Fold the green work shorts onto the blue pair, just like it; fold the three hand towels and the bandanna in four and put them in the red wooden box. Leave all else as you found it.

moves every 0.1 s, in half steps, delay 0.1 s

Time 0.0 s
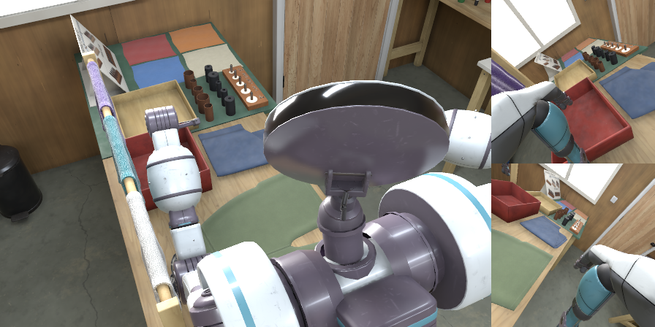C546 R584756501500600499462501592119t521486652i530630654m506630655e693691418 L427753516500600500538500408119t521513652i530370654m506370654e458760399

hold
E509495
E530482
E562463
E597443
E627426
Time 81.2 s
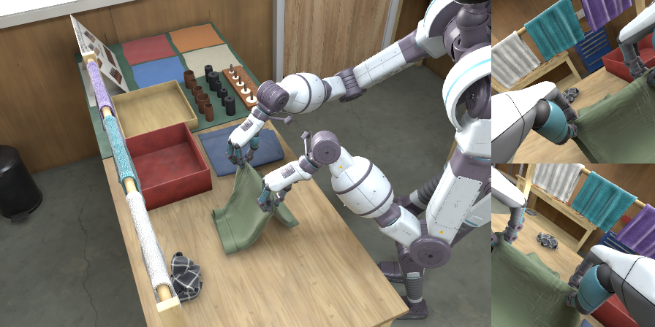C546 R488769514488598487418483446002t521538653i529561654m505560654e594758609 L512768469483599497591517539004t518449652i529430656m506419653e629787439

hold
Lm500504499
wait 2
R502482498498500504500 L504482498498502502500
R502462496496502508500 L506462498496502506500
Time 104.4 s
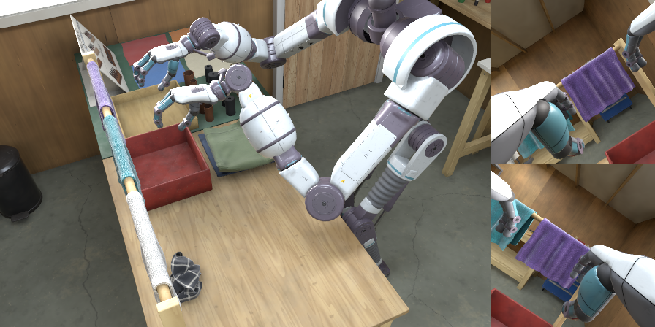C546 R413718564449582475426443463056t521520653i530596655m506596654e520751662 L435718511446582482578557527056t521480653i530404654m505404655e551758462

hold
hold
hold
hold
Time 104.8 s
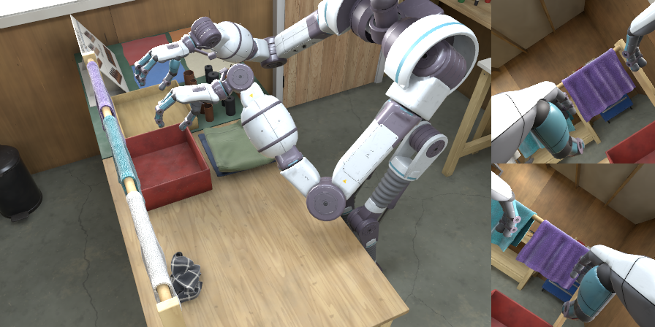C546 R414718564449582475427443463056t521520653i530596655m506596654e521751662 L436718511446582482577557527056t521480653i530404654m505404655e552758462

hold
hold
R497482501 L499486502499500502500e489482483
R495462502 L493472505497500505500e476464468
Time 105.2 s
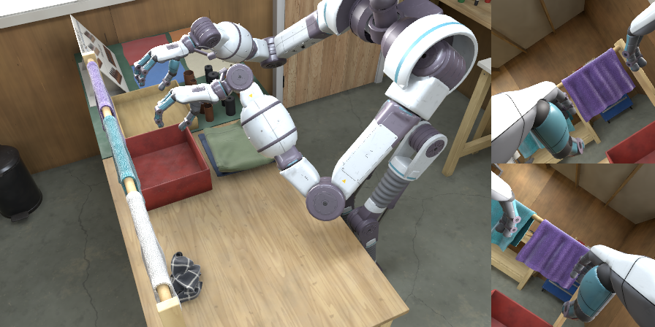C546 R413718564449582475427443463056t521520653i530596655m506596654e520750662 L436718511446582482577557527056t521480653i530404654m505404655e551757462

R487438503501500498500 L487452507497498510500e468458475
R484428501 L485446508496498512500
R476420499501502498500 L478436507495498513500
R472422497502502496500 L473438509494500515500
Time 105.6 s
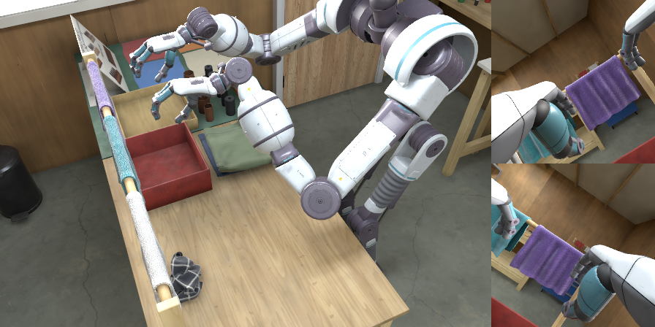C546 R411705564450583475426444463056t521520653i530596655m506596654e511743660 L433708512440577479573563526056t521480653i530404654m505404655e545750459

R463426492 L466440505494500517500e470472505
R455428491500500496500 L459444501494498517500e472470501
R448440487 L452448498495498518500e474470502
R440444485501502498500 L447452498495500518500e476474503
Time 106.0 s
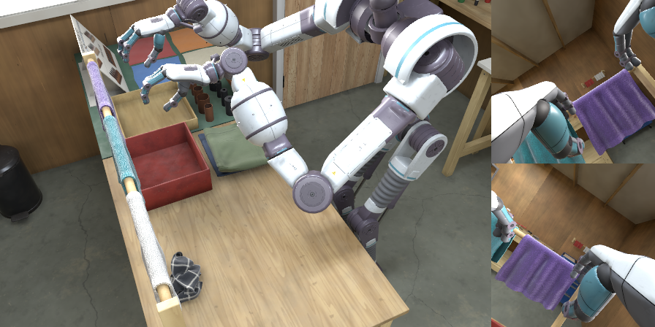C546 R404693563451584477424446463056t521520653i530596655m506596654e501736655 L426697512434571475566571524056t521480653i530404654m505404655e540745460

R434458480502502496500 L442462495494502515500e479476501
R430462478502500496500 L437466490494502512500e479474498
R430472478 L438474489495502511500e481474497
R437486479501498498500 L445484490495504509500e487480495
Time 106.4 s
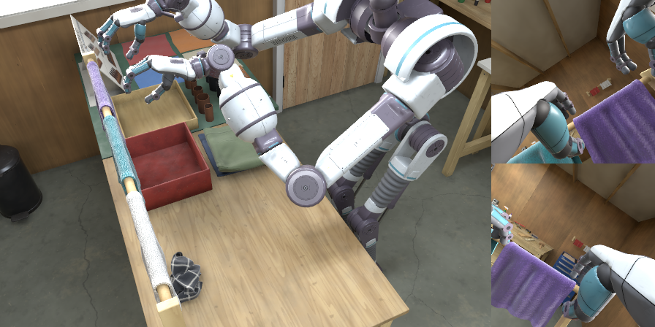C546 R391683559454586478423449463056t521520653i530596655m506596654e491727646 L415688511427563473559578521056t521480653i530404654m505404655e535739461

R448494482 L457490491495504509500
R463494488500500500500 L468490492
R482498495 L484496496
R495498497 L496496500499500502500
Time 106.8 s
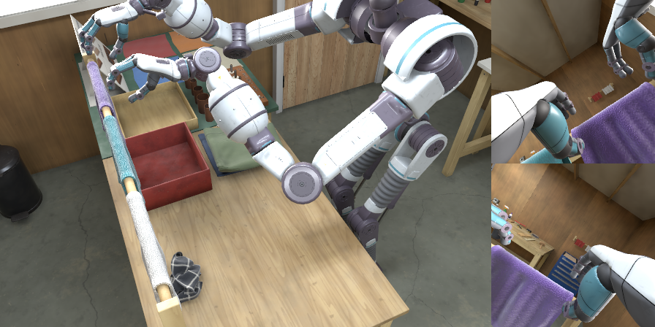C546 R380681555456587478422450462056t521520653i530596655m506596654e485722638 L404685509423558472555581518056t521480653i530404654m505404655e532736461

L502500501
hold
hold
hold
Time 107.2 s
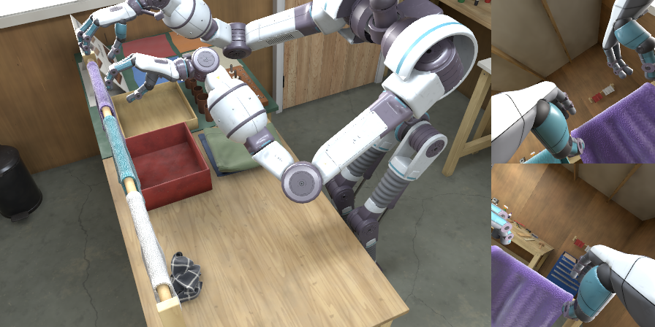C546 R380681555455587478422450462056t521520653i530596655m506596654e485722638 L404685509423557472555582517056t521480653i530404654m505404655e532736460

hold
L501500498
hold
hold
hold
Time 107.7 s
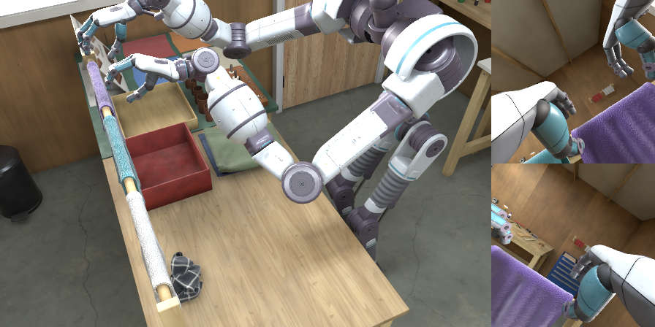C546 R380680555455587478422450462056t521520653i530596655m506596654e485722638 L404685509423557472555582517056t521480653i530404654m505404655e532736460

R496508498 L494504499
R492514498 L486510497
R488524494 L479516494
R484528492 L473520491
R482534491 L472522493
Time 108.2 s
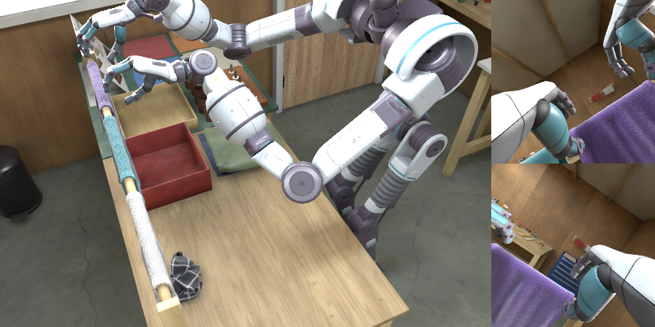C546 R379683554455586478422450462056t521520653i530596655m506596654e485723638 L402687508423557472555582517056t521480653i530404654m505404655e532736461

R483532494 L471522492500502500500e499496497
R486530493 L474520493e499494497
R488526494 L477516493e498496499
R489520495 L482514495
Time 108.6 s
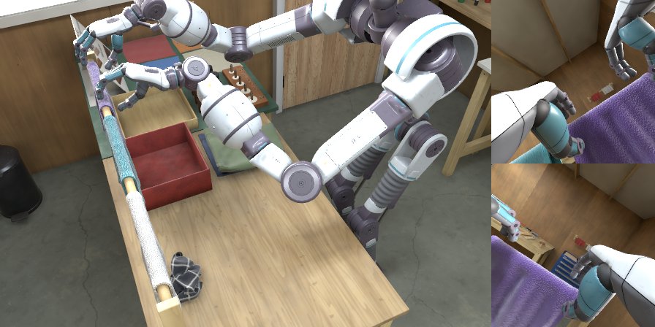C546 R375689552455587478422450462056t521520653i530596655m506596654e486725636 L396691506423557472555582517056t521480653i530404654m505404655e532736461

R492514498 L487510495
R496506498498500499500 L494504499
L498502499
R500500500
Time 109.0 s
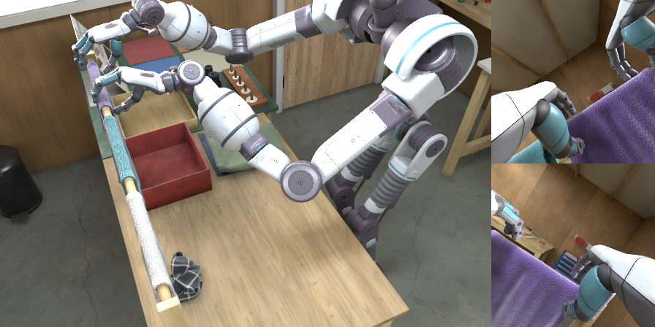C546 R374693552456587477422450462056t521520653i530596655m506596654e486727635 L393693506423558472555582517056t521480653i530404654m505404655e532736461

hold
hold
Rt500506500i500497500m500497500 Lt500496500i500503500m500504500
Rt500507500i500495500m500495500 Lt500494500i500505500m500505500
Rt500506500i500495500m500495500 Lm500505500
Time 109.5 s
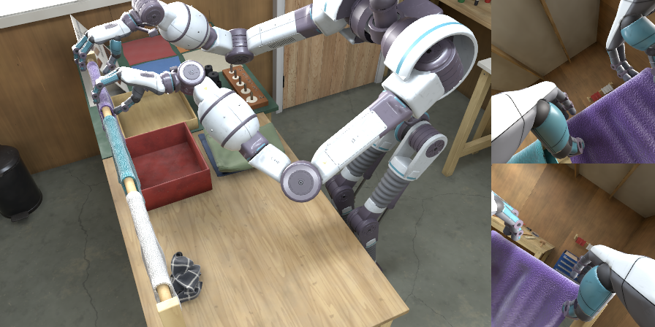C546 R374693552456587477422450462049t522524653i530594655m506593654e486727635 L393693505423557472555582517050t522477653i530406654m505407654e532736461

Rt500504500i500495500m500495500 Lt500496500i500505500m500505500
Rt500504500i500495500m500495500 Lt500497500i500504500m500505500
Ri500495500m500495500 Lt500497500i500504500m500505500
Rt500504500i500495500m500495500 Lt500497500i500504500m500505500
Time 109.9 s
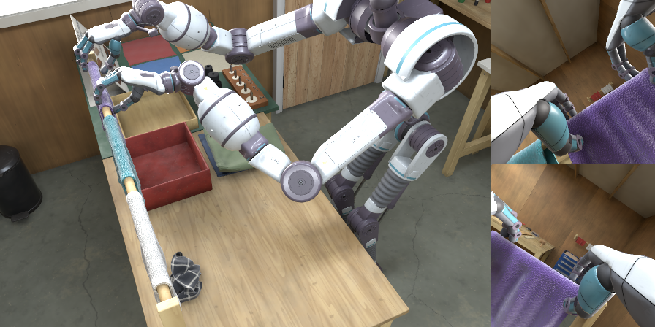C546 R374693552456587477422450462038t522529653i530587655m506587654e486727635 L394693505423557472555582517040t522473653i530412654m505413655e532736461

Rt500504500i500495500m500495500 Lt500497500i500504500m500505500
Rt500504500i500495500m500495500 Lt500496500i500505500m500506500
Rt500504500i500495500m500495500 Li500505500m500506499
Rt500504500i500494500m500495500 Lt499496500i500506500m500502499
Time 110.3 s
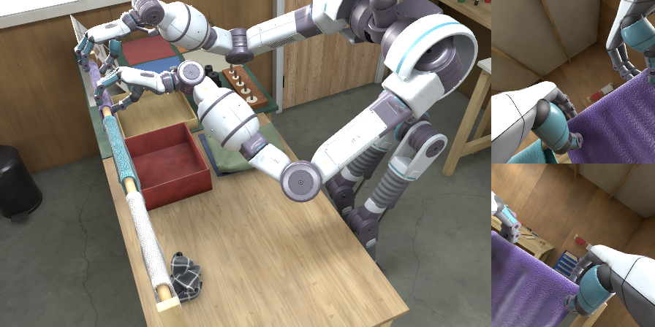C546 R374692552455587477422450462029t522534653i530583655m506582655e486726635 L393693505423557472555582517033t522469653i530415655m505416655e532736461

Rt499504500i500494500m500494500 Lt499496500i500506500
Rt499505500i500497499m500493499 Lt500496500i500502499
Rt500506500i500498499m500498499 Lt500496500
Rt500507499 Lt500496500i500502499
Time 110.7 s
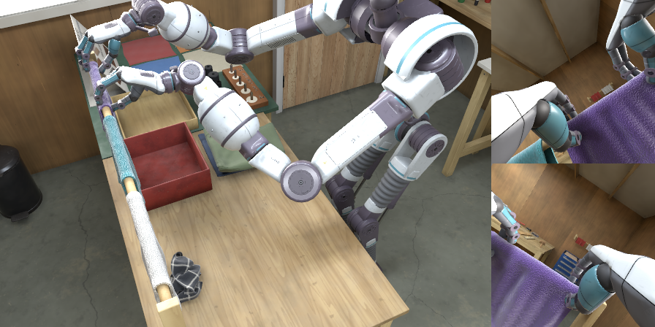C546 R374692552455586477422450463025t521536654i530582655m506581656e486726635 L393693505423557472555582517029t521464653i530415655m505416655e532736461

Rt500504499i500496499m500496498 Lt500496500i500502499
Rt500507498i500493499m500494498 Lt500496500m501501500
Rt501510497i500491498m500492498 Lt500496500i500501500
Rt501511497i499490498 Lt500496500
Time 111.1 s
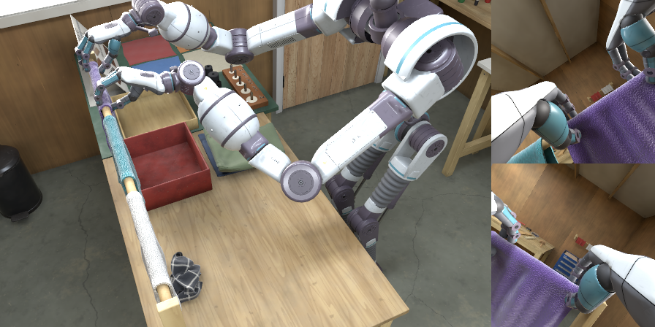C546 R374692552455587477422450462024t521537654i530582655m506581655e486726635 L393693505423557472555582517026t521461653i530414655m506415655e532736461

Lt500495500i500501500m500502499
Lt500495499
Lt500494499
Lt500496498i500504499
Lt500492498i500506499m500504499
Lt501489496i500508498m500505498
Rt501512497 Lt501489497
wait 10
R502502501 L502500501
R502500501 L504498502
R504498502
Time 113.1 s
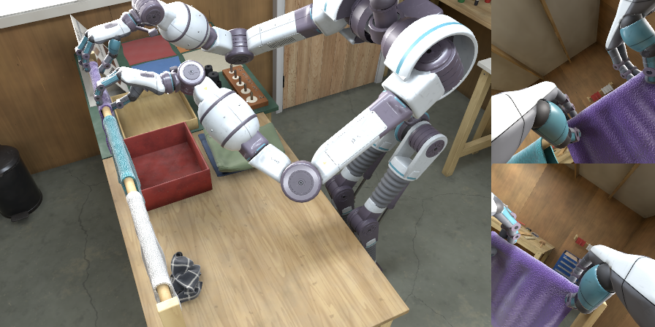C546 R374692552455586477422450462024t521537654i529581655m506581656e486726635 L394693505423557472555582517024t521459653i530414655m506415655e532736461

L505496503
R505496503
R505494503 L507496504
R505494503 L507494504
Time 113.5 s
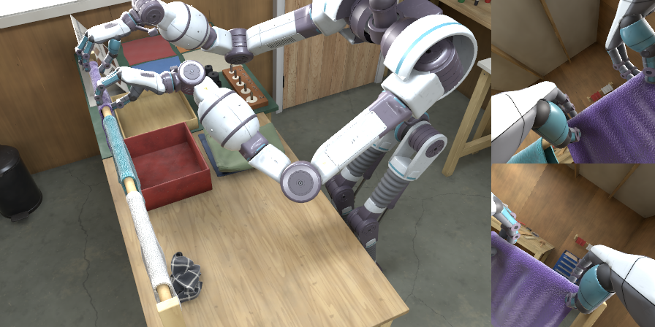C546 R374692552456587477422450462023t521537654i529581655m506581656e486726635 L394693506423558472555582517024t522459653i530414655m506415655e532736461

R505492503 L509494505
R507492504 L507494504
Rm500493497 L507496504
R504496502 L504498502
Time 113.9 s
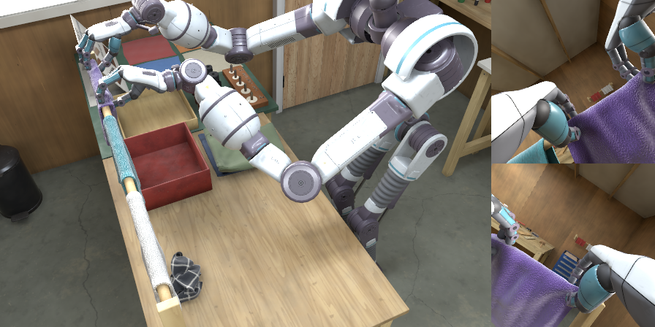C546 R375690552455586477422450463016t522543653i529578655m506579655e486726636 L395692506423557472555582517016t522454652i530418654m506417654e532736461

R500500500 L500500500
R500502500 L498500499
R500502500 L500500500
R502500501 L502500501
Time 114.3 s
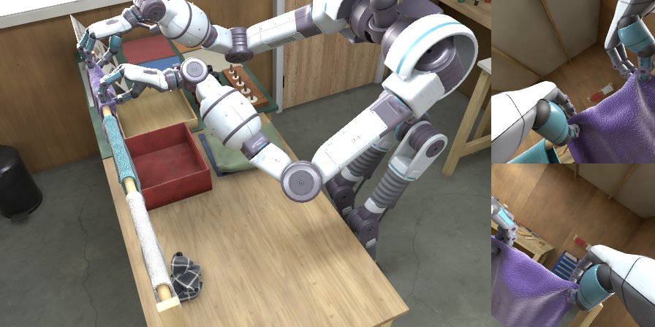C546 R375690552455586477422450463008t522547651i529575654m506576654e486726636 L396691507423557472555582517011t522451651i530419653m506419653e532736461

Ri500496499m500497500 L502498501
R502498501 L502498501
Rt500502499m500497499 L502498501
R502498501t500503499 L504498502m500501500
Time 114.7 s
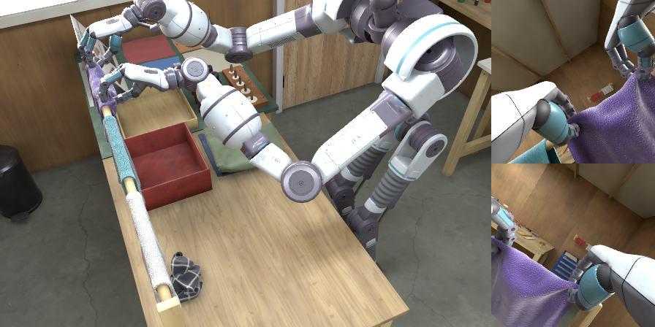C546 R375689552455587477422450462006t522547651i529573654m505575654e486725636 L396691507423557472555582517009t522449651i530420653m506419653e532736461

R502498501 L504498500
R502496501 L504498500
R502496501 L504498502
R502496501 L504496502
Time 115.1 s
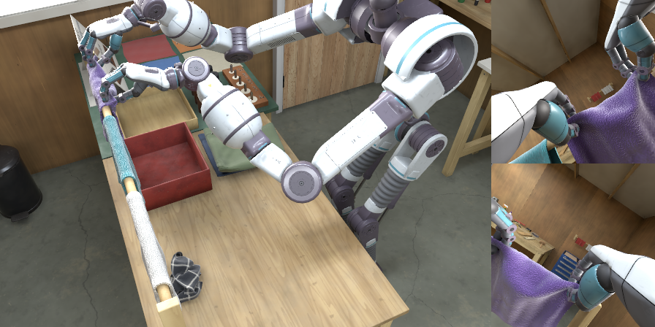C546 R376688553455587477422450462005t522548651i529573654m505573653e486725636 L397691507423557472555582517008t523449651i530421653m506420653e532736461

R501496503t500502500 L504496502
R501496503 Li500501500
R502496501m500499500 L504498502
R504496500t500503499i500497499m500498500 L504498502
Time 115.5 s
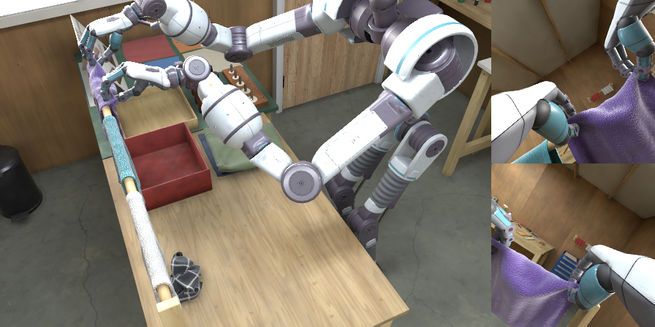C546 R376688553456587477422450462004t522548651i529573654m505573653e486725636 L398690507423557472555582517008t523449651i530421653m506420653e532736461

L504498502i500501500
R502496501 L504498502
R502496501 L504498502t500499500
L504498500
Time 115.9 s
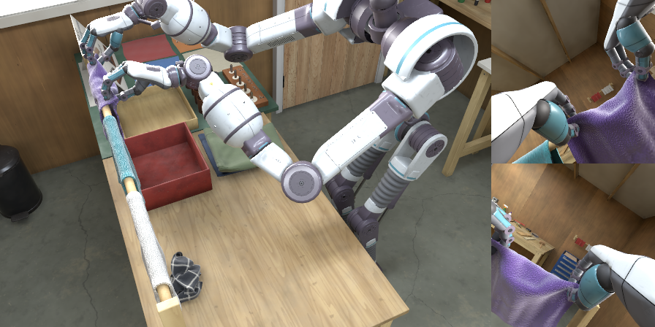C546 R377687553456587477422450462003t522548651i529573653m505572653e486724636 L398689507423557472555582517008t523449651i530421653m506420653e532736461

R502498501 L504498500i500501500m500501500
R502496501 L504498502t500499500
R504496502 L504498502i500502500e498494495
L502498501t500498499
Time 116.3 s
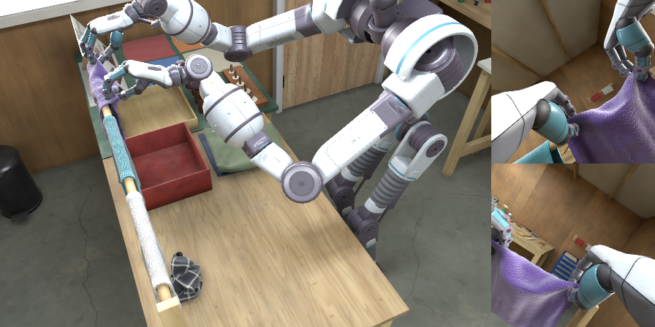C546 R377686553456587477422450462003t522549651i529573653m505572653e486724637 L399689508423557472555582517007t523448651i530422654m506421653e532736461

Lm500501500
hold
hold
hold
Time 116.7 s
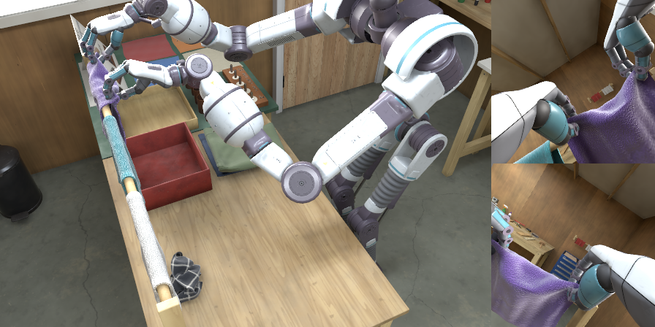C546 R377686553456587477422450462003t522549651i529573653m505572653e486724637 L399689508423557472555582517005t523448650i530422654m506421653e532736460

hold
hold
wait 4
R510486503499500506500t500505499i500495499m501498500 L507482499502500496500t500496499i500503499m500501500
R523472507496500512500t501513496i500490497m501496499 L513462500505500491500t501488496i499508497m500504499
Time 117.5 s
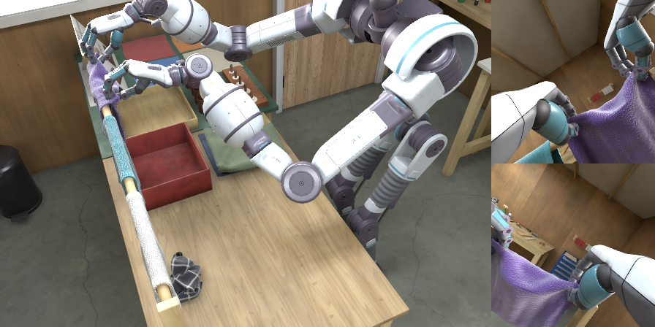C546 R377686553455587477422450462003t522549651i529572653m505571653e486725637 L399689508423558472555582517005t523448650i530422654m506421653e532735460

R542458515494500520500t502519493i500487495m501494497 L527438505506500485500t501484493i499511496m500505498
R555454524493500523500t502519493i500486495m500494498 L541434512507500481500t501484493m500505498e470456507
R566454529492500525500m500494498 L555432519508500480500i500511497e469448500
R570458534491500522500 L562442523507500481500t502485494e472436484
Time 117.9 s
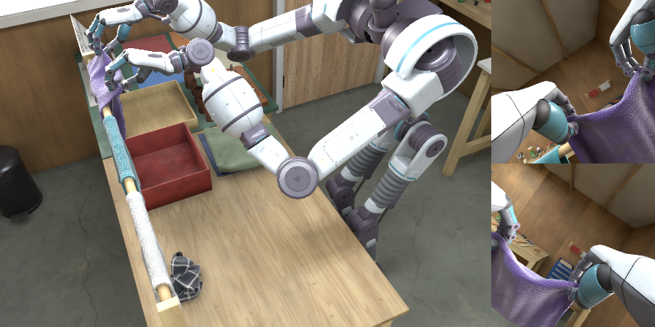C546 R385677557444578474430438465000t523550651i530572654m506569653e491729644 L406678509429566476563575521001t522445650i529423653m506424652e527727461

R572464530494500515500t501519492i500485494m500494497 L568454526e481450481
R573470529496502507500 L570464525500500496500i500512496e490474488
R577476526 L575476525499502497500t502484493m500504499e499498497
R580480523500504500500 L577480521500504500500e504504497
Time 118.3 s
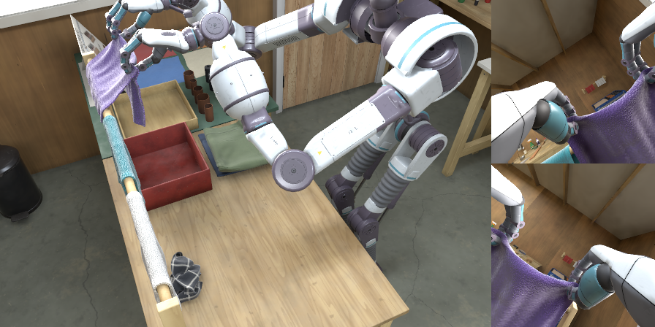C546 R398671562437572471436430468000t523551651i531572654m506569653e496732651 L418670514433571477568570522001t523445650i530423653m506425652e525721458

R583488518500504500500 L578490515e511510492
R584500507500504500500 L574500504500504500500
R582508493501508498500 L567508487499508497500
R581520479502512496500 L558520471500512496500
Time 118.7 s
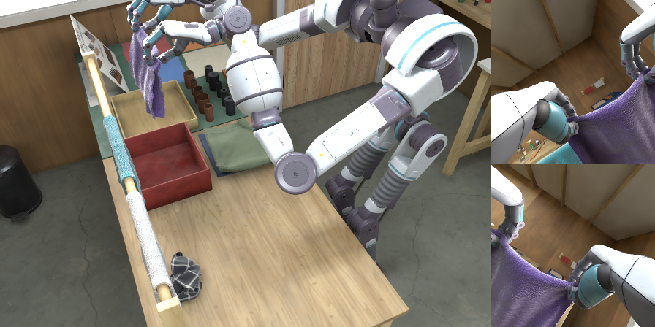C546 R414668566435571472436429470000t523551651i531572654m506569653e501734657 L433667518432571479568571520000t523445650i530424653m506425652e527723456

R575530464501516494500 L546532458501514494500
R567536458502518492500 L537536449503516495500e557550455
R560540452502518492500 L531542444503516495500
R557546451504516493500 L525546443503516495500
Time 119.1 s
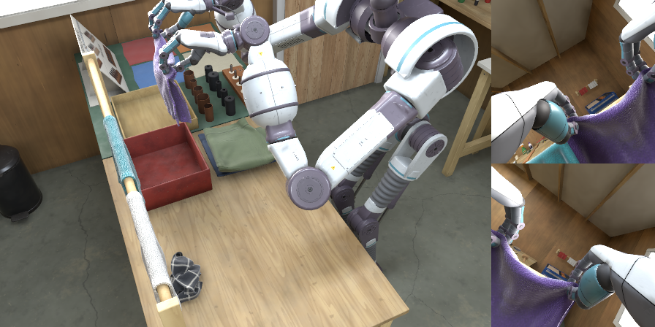C546 R430673561434572479432431476000t523551651i531572654m506569653e502739652 L444672511433573486571569513000t523445650i530424653m506426652e536731448

R553550449502516492500 L518548444501516494500
R549554449502518492500 L515552445501518494500
R543558448502518492500 L510556445499518493500
R540560449502518492500 L508560446499518493500
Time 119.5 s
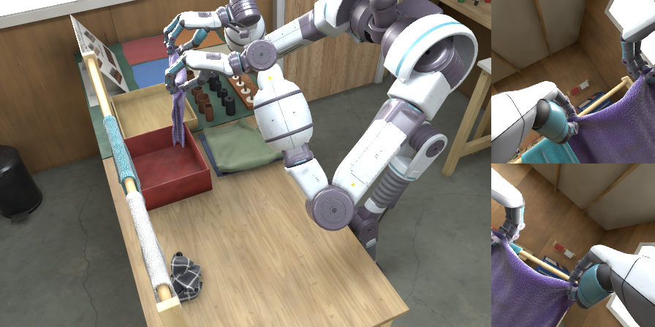C546 R442684551436576488426434485000t523551651i531572654m506569653e501746638 L448683499435576495576565504000t523445650i530424653m506426652e555740434

R536564451500518491500e501526437 L503562450502518492500
R534566452500520491500e502526438 L500566453502518492500
R531568453502520492500e507526438 L497566453501518494500
R528568454502518492500e511528438 L496568455501518494500
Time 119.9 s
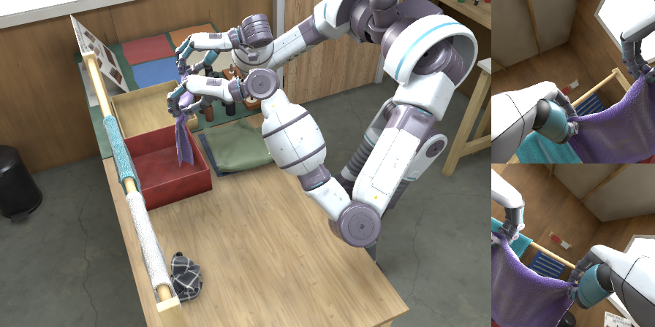C546 R450697541439579496421438495000t523551651i531572654m506569653e502752626 L449696489439579503579561494000t523445650i530424653m506426652e570743424

R526570455500518491500e522538435 L493570456502518492500
R523570456500518491500e545558417 L491570460500518491500
R523572456500518491500e569572405 L492570462499518493500
R523574456502516492500e587578405 L494572463501518494500
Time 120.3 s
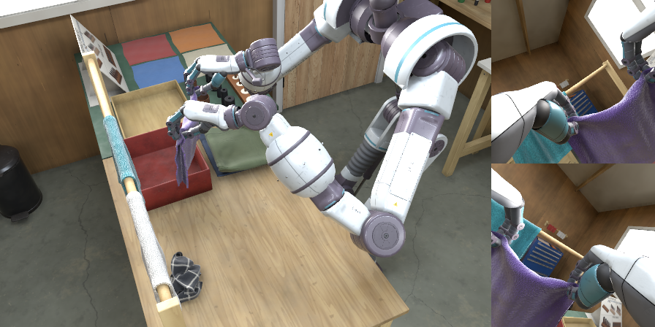C546 R455711533443582503418443506000t522551651i531572654m506569653e511763610 L448710481444582510581557484000t523445650i530424653m506426652e581742416

R524574458501516494500e587568419 L494574463501516494500
R523574460499516493500 L494572463499514493500
R523572460498514495500 L497574467498514495500
R520572461498514495500 L498572470498514495500
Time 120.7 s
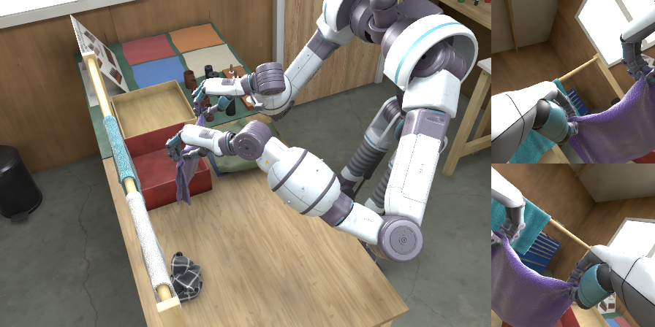C546 R460726525448585509416447515000t522551651i531572654m506569653e525773597 L448725474449585515581553475000t523445650i530424653m506426652e590740411

R523574460498514495500e539520473 L500572469498514495500
R525570459499514493500e537518472 L503568468499514493500
R528564463499512493500e535516471 L507566470499514493500
R526558466498510495500e537516472 L509558473498512495500
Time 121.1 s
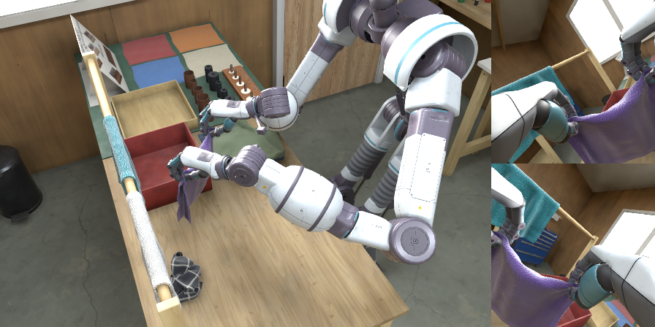C546 R465741517453587513416451523000t522551651i531571654m506569653e533777592 L448740468454587519580549467000t524445650i530424653m506426652e595737408

R522544475499508497500e547520470 L508544480499508497500
R515532483499506497500e556520466 L507528486499506497500
R509516491499504497500e541514474 L506516492
hold
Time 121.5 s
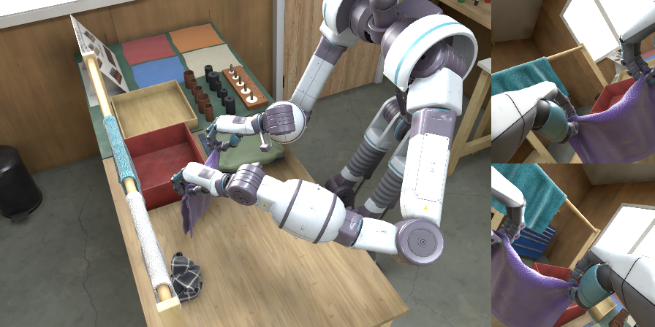C546 R470749512456588515416453528000t522551651i531571654m506569653e543781586 L450748464458588521579547462000t524445650i530424653m506426652e598736406

hold
hold
L499500502
hold
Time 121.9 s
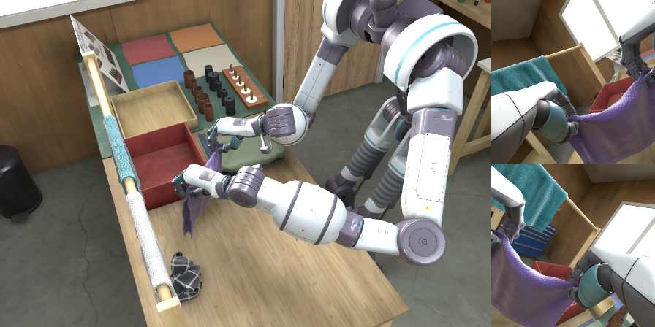C546 R470749512456589515416453529000t522551651i531571654m506569653e543781586 L450748464458588521579547462000t524445650i530424653m506426652e598736406

hold
hold
hold
hold
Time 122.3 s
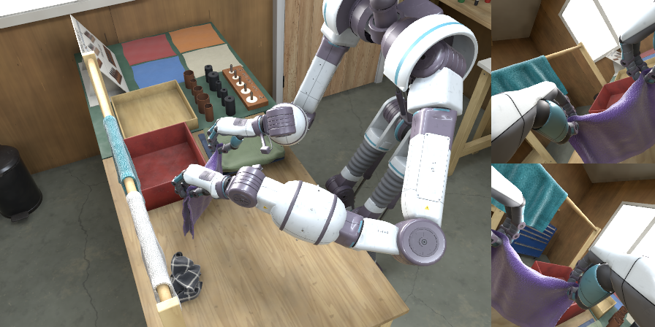C546 R470749512456588515416453529000t522551651i531571654m506569653e543781586 L450748464458588521579547462000t524445650i530424653m506426652e598736406

hold
hold
hold
hold
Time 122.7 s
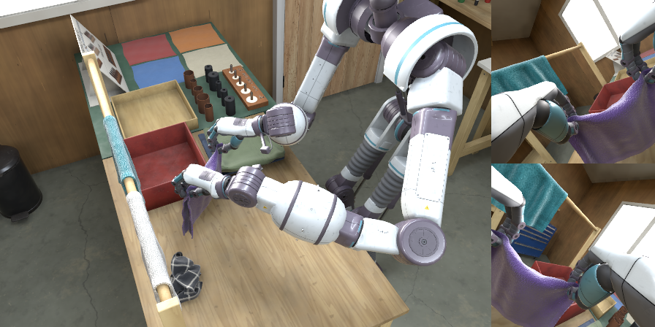C546 R470749512456588515416453529000t522551651i531571654m506569653e543781586 L450748464458588521579547462000t524445650i530424653m506426652e598736406

hold
hold
hold
hold
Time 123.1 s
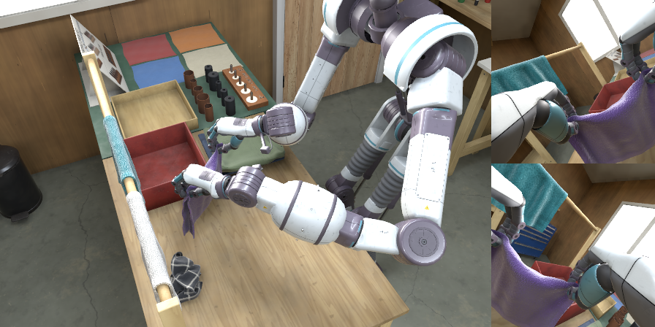C546 R470749512456588515416453529000t522551651i531571654m506569653e543781586 L450748464458588521579547462000t524445650i530424653m506426652e598736406

hold
hold
hold
hold
